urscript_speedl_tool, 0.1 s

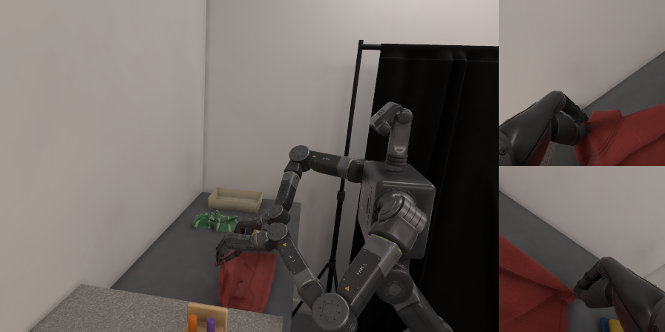R -6 700 1369, -33 94 12, -88 -35 33, 0, tips 12 42 124, 21 48 125, 5 51 127, -13 47 121, -28 49 109. L -58 612 1063, -51 85 8, 84 52 -14, 0, tips 16 -37 125, 23 -51 126, 7 -49 126, -13 -47 122, -28 -49 109. Base. Camera 760, 1 26 97, 100 -6 0

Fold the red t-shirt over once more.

speedl(in_tool([0.005, 0.002, 0.022, 0.00, 0.00, 0.00]), a=5) # right
rq_move(255) # right
set_thumb([0.000, 0.000, 0.000]) # right
set_index([0.000, 0.000, 0.000]) # right
set_middle([0.000, 0.000, 0.000]) # right
set_ring([0.000, 0.000, 0.000]) # right
set_little([0.000, 0.000, 0.000]) # right
speedl(in_tool([0.006, 0.006, 0.042, -0.06, 0.00, 0.00]), a=5) # left
rq_move(254) # left
set_thumb([0.000, 0.000, 0.000]) # left
set_index([0.000, 0.000, 0.000]) # left
set_middle([0.000, 0.000, 0.000]) # left
set_ring([0.000, 0.000, 0.000]) # left
set_little([0.000, 0.000, 0.000]) # left
set_base([0.000, 0.000, 0.00])
